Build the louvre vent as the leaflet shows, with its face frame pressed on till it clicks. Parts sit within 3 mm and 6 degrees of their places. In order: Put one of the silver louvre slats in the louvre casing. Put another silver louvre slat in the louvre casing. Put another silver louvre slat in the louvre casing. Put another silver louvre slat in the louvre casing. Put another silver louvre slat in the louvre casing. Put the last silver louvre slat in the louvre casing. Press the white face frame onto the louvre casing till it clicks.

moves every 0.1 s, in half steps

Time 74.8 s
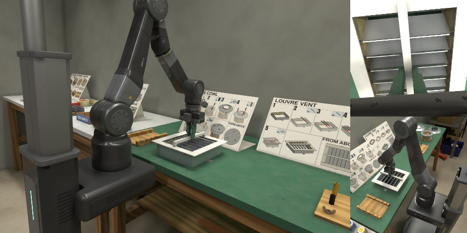C513 R520584501500600500575500434014e473450477

R498514499
R499512498
R500512500
R500512500
R500512500
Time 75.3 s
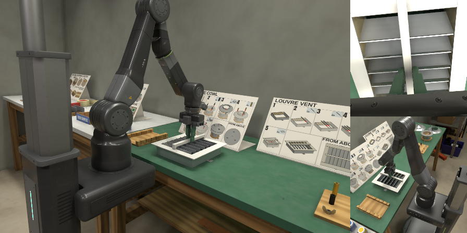C513 R520587501500600500575500434014e475451479

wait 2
R500506500
R500500500
R500496500
R500492500
hold
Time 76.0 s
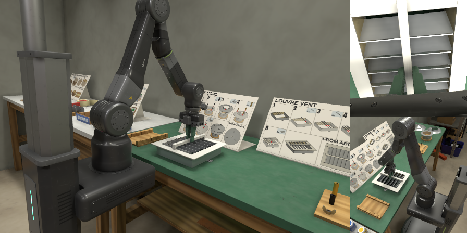C513 R520587501500600500575500434014e475451478

hold
R500494500
R500498500500500500526
hold
R500500500
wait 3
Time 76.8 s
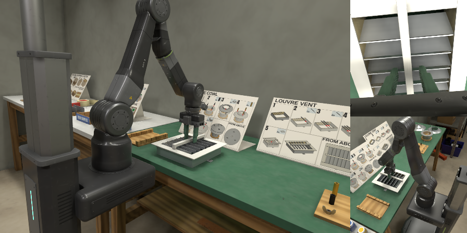C513 R520587501500600500575500434040e475451479

R499496498
R499482498
R498464499
R495442495
R488428489
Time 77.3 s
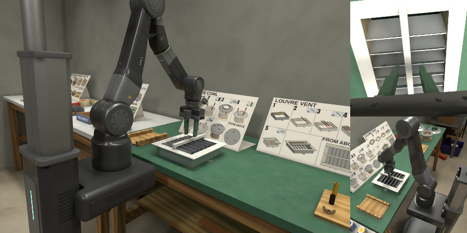C513 R520578501500600500575500434040e470448474

R478422475
R466422462
R463436459
R466452462
R475468472
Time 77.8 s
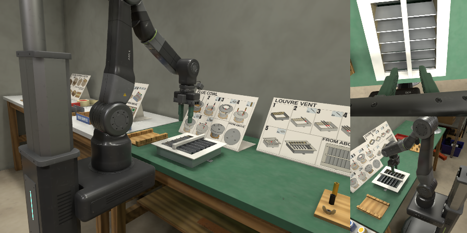C513 R512561491500600500575500434040e453442457

R482480480
R491490492
hold
R500500500
hold
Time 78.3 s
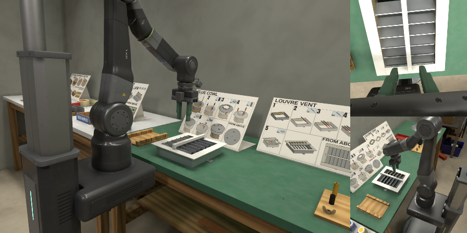C513 R510559490500600500575500434040e449442453

hold
hold
hold
hold
hold
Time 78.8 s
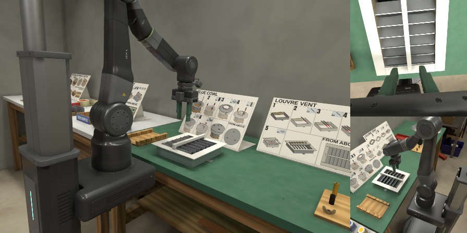C513 R510559490500600500575500434040e449442453

hold
hold
hold
hold
hold
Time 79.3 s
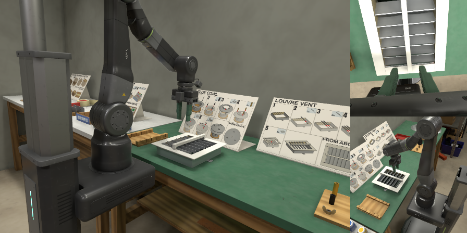C513 R510559490500600500575500434040e449442453

done
